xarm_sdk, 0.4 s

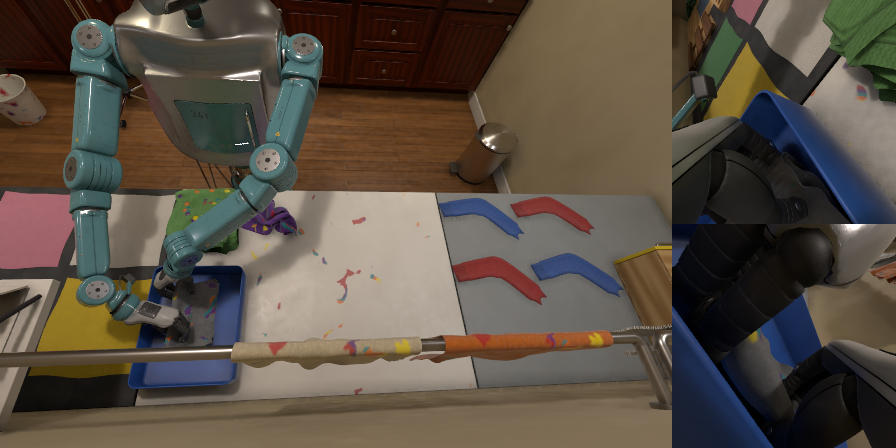R 684 -89 26, 44 15 -88, 5 98 19, 16, tips 15 31 124, 21 63 125, 5 62 125. L 569 -88 28, 25 22 -94, -12 97 20, 16, tips 15 -31 124, 21 -62 126, 4 -63 126. Base. Camera 788 256 905, -45 9 -89, 3 100 9
right.set_servo_cartesian([683.8, -88.7, 26.4, 167.6, 25.3, 171.6])
right.set_gripper_position(141)
right.move_thumb(15.4, 31.5, 123.7)
right.move_index(21.2, 63.1, 125.1)
right.move_middle(4.6, 61.7, 125.2)
left.set_servo_cartesian([569.4, -88.2, 27.8, 168.1, 15.7, -176.3])
left.set_gripper_position(146)
left.move_thumb(15.0, -31.3, 123.9)
left.move_index(21.3, -62.1, 125.5)
left.move_middle(4.2, -63.5, 125.7)
base.move(0.0, 0.0, 0.0)

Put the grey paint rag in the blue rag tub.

right.set_servo_cartesian([682.5, -98.2, 28.5, 168.8, 25.7, 172.1])
right.set_gripper_position(258)
right.move_thumb(14.9, 25.1, 124.1)
right.move_index(21.1, 69.3, 124.9)
right.move_middle(4.5, 68.4, 125.4)
left.set_servo_cartesian([569.7, -98.1, 29.0, 169.6, 15.9, -175.9])
left.set_gripper_position(260)
left.move_thumb(15.2, -24.5, 124.5)
left.move_index(20.8, -68.8, 125.0)
left.move_middle(3.8, -69.3, 125.6)
base.move(0.0, 0.2, 0.0)
